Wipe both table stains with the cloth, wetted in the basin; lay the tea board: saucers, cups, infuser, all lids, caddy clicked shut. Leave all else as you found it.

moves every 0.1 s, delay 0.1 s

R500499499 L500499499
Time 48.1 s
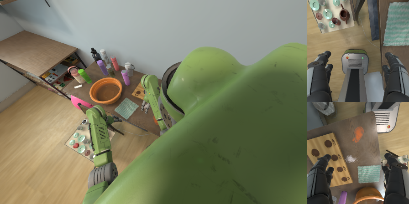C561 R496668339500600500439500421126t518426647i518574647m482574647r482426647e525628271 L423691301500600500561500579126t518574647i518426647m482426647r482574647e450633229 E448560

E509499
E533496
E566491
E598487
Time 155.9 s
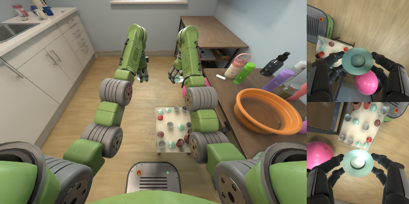C554 R541613380500600500409500458063t518460647i518539647m482539647r482461647e546577307 L482612384500600500466500594062t518539647i518461647m482461647r482539647e467571310 E500553

R500478498e500480502 L499478498e500479503
R500481498e500482502 L499481498e500482502
R499487499e500488502 L500488498e500488502
Le500495501
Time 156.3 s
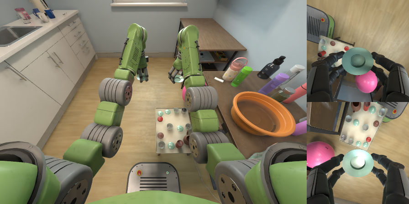C554 R541613380500600500409500458063t518460647i518539647m482539647r482461647e546577308 L482613384500600500466500594062t518539647i518461647m482461647r482539647e467571310 E500553

R500499499 L500499499
hold
hold
hold
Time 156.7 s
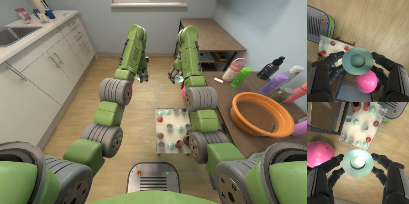C554 R541613380500600500409500458063t518460647i518539647m482539647r482461647e546577307 L482613384500600500466500594062t518539647i518461647m482461647r482539647e467570310 E500553

B500499499
B499496493
B497491484
B496485474
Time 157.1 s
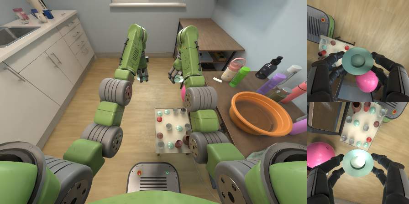C554 R542613380501600500409501458063t518460647i518539647m482539647r482461647e548577307 L482613384501600500466500594062t518539647i518461647m482461647r482539647e468570310 E500553

B495480465
B493475457
B491470449
B490467443
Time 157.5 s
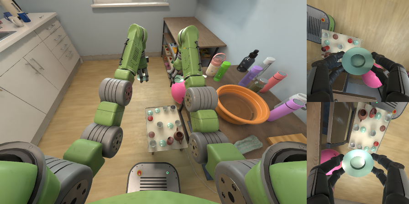C554 R542613380501600500409500458063t518460647i518539647m482539647r482461647e547577307 L482613384501600500466500594062t518539647i518461647m482461647r482539647e468570310 E500553

B489464436
B488461431
B487458426
B486456423
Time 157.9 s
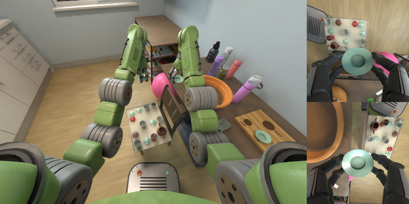C554 R542613380501600500409500458063t518460647i518539647m482539647r482461647e547577307 L482613383501600500466500594062t518539647i518461647m482461647r482539647e468570310 E500553

B486455421
B485455420
B485455419
B485455420
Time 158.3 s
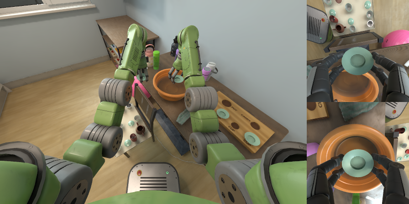C554 R541613379500600500409500458063t518460647i518539647m482539647r482461647e541577308 L482613383500600500466500594062t518539647i518461647m482461647r482539647e461570309 E500553

B486456422
B486457424
B487459428
B489462433
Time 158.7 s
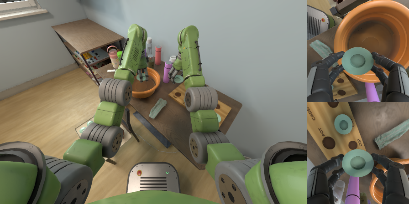C554 R541613380500600500409500458063t518460647i518539647m482539647r482461647e546577307 L482613383500600500466500594062t518539647i518461647m482461647r482539647e467570310 E500553

B490466440
B491469446
B492473453
L498499498 B494478461
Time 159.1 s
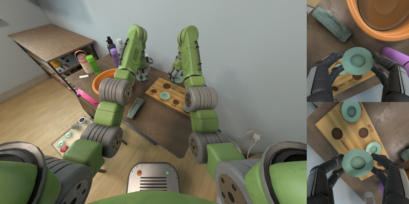C554 R541613380500600500409500458063t518460647i518539647m482539647r482461647e546577307 L482613384500600500466500594062t518539647i518461647m482461647r482539647e466570310 E500553

B495483470
B497488479
B498493488
hold
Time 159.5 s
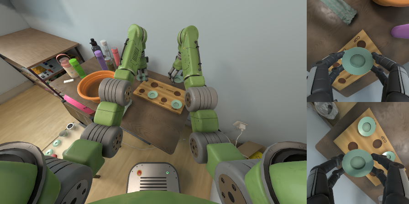C554 R541613380500600500409500458063t518460647i518539647m482539647r482461647e545577308 L481613384500600500466500594062t518539647i518461647m482461647r482539647e465570310 E500553

hold
hold
hold
hold
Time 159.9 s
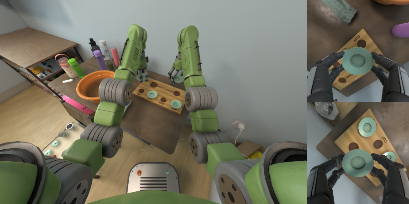C554 R542613380500600500409500458063t518460647i518539647m482539647r482461647e547577307 L482613384501600500466500594062t518539647i518461647m482461647r482539647e467570310 E500553

R495505494500499500500 L499506499
R488513489500498500500e495510491 L496515500500499500500
R481522485500497500500e493515486 L494524502e499510502
R476527482500496500500e491518483 L493528503500498500500
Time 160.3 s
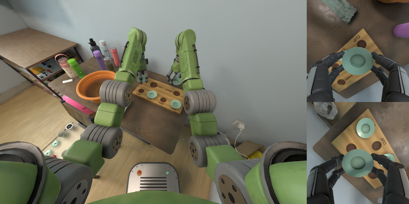C554 R537619376500600500410500456063t518460647i518539647m482539647r482461647e544581303 L481619385500600500466500594062t518539647i518461647m482461647r482539647e466574310 E500553

R473531480500496500500 L493531502
R473533479500496501500e494515492 L493532502501498500500e497530503
R475531481500496501500 L494529503501498500500
R477529482500496500500 L495529502500498500500
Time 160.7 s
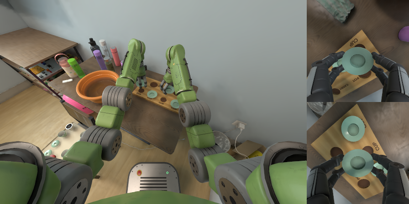C554 R526632368500600500413500450063t518460647i518539647m482539647r482461647e540589295 L478632386500600500463500593062t518539647i518461647m482461647r482539647e465583311 E500553

R483525486500497500500 L497523501
R490520491500498500500 L497518500501499500500
R496511495 L498509499
R499502498 L500502499
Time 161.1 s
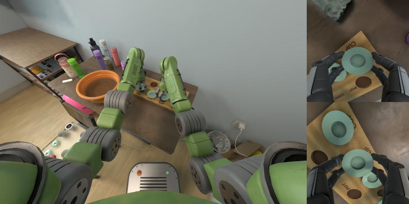C554 R520640364500600500415500447063t518460647i518539647m482539647r482461647e539595291 L477640387500600500461500592062t518539647i518461647m482461647r482539647e465588311 E500553

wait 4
R501499499
hold
R501499499
hold
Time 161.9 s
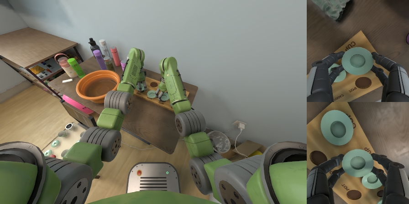C554 R521640364500600500415500447063t518460647i518539647m482539647r482461647e539596291 L477640387500600500461500592062t518539647i518461647m482461647r482539647e464588311 E500553

hold
R499507499500499500500 L499507498
R498514500 L498514498
R499514500 L498515498499500501500
R499510499i500499500r500501500 L499510499t500499500i500501500
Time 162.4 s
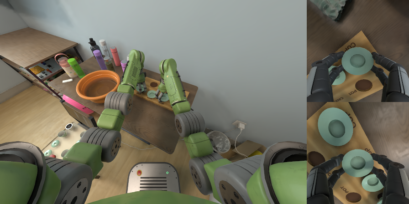C554 R520645365500600500415500447063t518460647i518539647m482539647r482461647e538599291 L476645387500600500461500592062t518539647i518461647m482461647r482539647e464591311 E500553

R500505498m500499500
Rt500499500i500501500m500501500r500499500 Lt500501500i500499500m500499500r500501500
Rt500498500i500502500m500502500r500498500 L500501498t500502500i500498500m500498500r500502500
Rt500497500i500503500m500503500r500497500 Lt500503500i500497500m500497500r500503500
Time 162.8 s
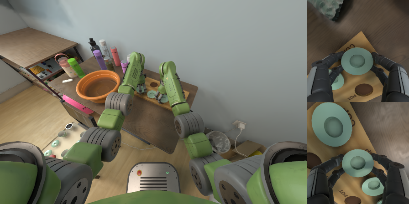C554 R520646365500600500415500447064t518459647i518539647m482539647r482461647e538600291 L476646387499600500461500592062t518539647i518461647m482461647r482539647e464591311 E500553

Rt500497500i500503500m500504500r500497500 Lt500503500i500496500m500496500r500504500
Rt500495500i500507500m500508500r500493500 Lt500506500i500494500m500493500r500508500
Rm500508500r500492500 Li500494500m500492500r500509500
Ri500504500m500508500r500493500 L500500499500500500500i500496500m500492500r500508500
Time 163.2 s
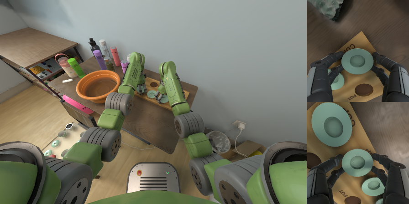C554 R520646365500600500415500447074t518455647i518544647m482544647r482456647e538600291 L476646387500600500461500592072t518544647i518456647m482457647r482543647e464591311 E500553

Rr500495500 Lm500494500r500506500
Lr500504500
Rm500501500
Rm500498500r500499500 Lm500502500
Rm500497500r500501500 Lm500503500r500501500
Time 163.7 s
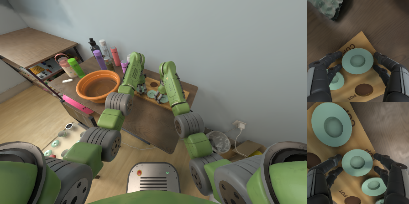C554 R520646364500600500415500447077t518453647i518546647m482548647r482451647e538600291 L476646387500600500461500592077t518546647i518454647m482452647r482549647e464591311 E500553

Lr500499500
Rr500502500 Lt500498500i500502500r500498500
Rr500502500 Lt500496500i500505500m500505500r500492500
Ri500501500r500502500 Lr500489500
Lt500497500i500505500m500505500r500495500
Lt500496500i500504500m500505500r500502500
Lt500496500m500505500
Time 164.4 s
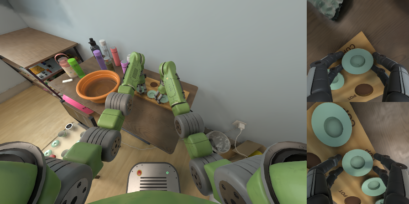C554 R520646364500600500415500447078t518453647i518547647m482547647r482452647e538600291 L476646387500600500461500592068t518542647i518458647m482456647r482542646e464591311 E500553

Lt500499500m500502500r500498500
Lt500499500i500502500m500502500r500495500
Rm500499500 Li500502500r500494500
Li500502500
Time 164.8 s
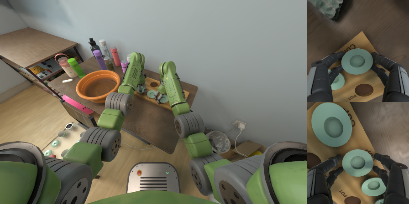C554 R520646365500600500415500447078t518453647i518547647m482547647r482453647e538600291 L476646387500600500461500592063t518539647i518461647m482459647r482542646e464591311 E500553

Lt500499500i500502500m500502500
Li500502500r500497500
Li500500499r500498500
Li500499500m500503500r500497500
Li500499500
hold
Lm500503500r500497500
Lm500504500r500496500
L499500500
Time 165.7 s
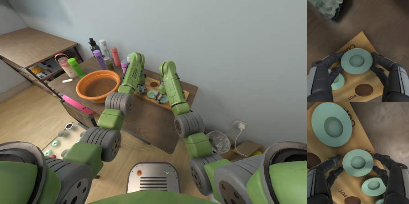C554 R520646364500600500415500447078t518453647i518547647m482547647r482453647e538600291 L476646387500600500461500592061t518538647i518461647m482460647r482540646e464591311 E500553

L499500501
Lm500504500r500496500
L500500500t500503500i500497500m500501500r500500501
Lt500508500i500492500m500494500r500507501
